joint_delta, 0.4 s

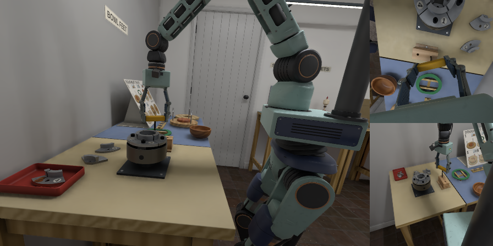R joints -27 35 -19 102 15 46 49, 514 111 131, -1 0 -100, 74 67 -1, 79. Torso joints 431. Base. Camera 201 704 268, 29 -93 -22, -95 -31 8

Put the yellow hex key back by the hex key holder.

R501508502502503490498491
